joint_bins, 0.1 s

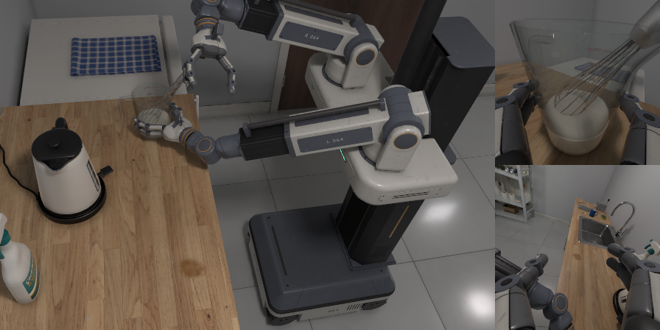R joints -1 108 69 68 -92 -2, 534 66 346, 7 93 -37, 94 6 33, 89, tips 0 -54 146, 12 53 147, -12 53 147. L joints -13 69 111 104 -42 -24, 673 -144 66, 57 -81 -12, -82 -58 0, 113, tips 0 67 146, 12 -64 147, -12 -63 147. Torso joints 686. Camera 698 953 1113, -20 -62 -76, -97 20 9

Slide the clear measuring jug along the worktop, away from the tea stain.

128 128 128 128 128 128 181 128 128 128 128 128 128 128 128 128 128 128 128 128 128 128 246 128 128 128 128 128 128 128 128 128 128
